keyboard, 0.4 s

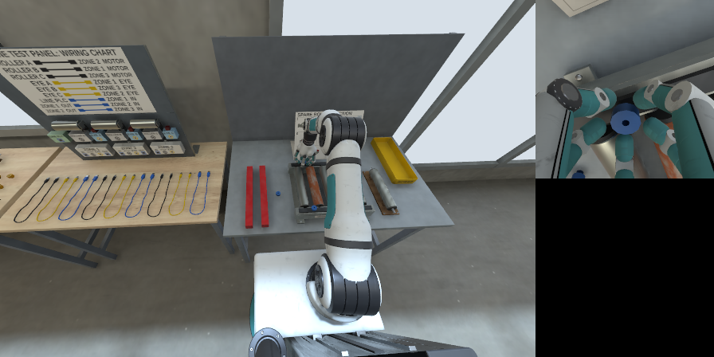R 213 785 713, 0 100 0, 31 0 -95, 36, tips 0 -26 147, 25 -8 147, 15 21 147, -16 21 147, -25 -8 147. Base. Camera 886, 0 80 60, 100 0 0

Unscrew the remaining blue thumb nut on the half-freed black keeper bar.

> e7
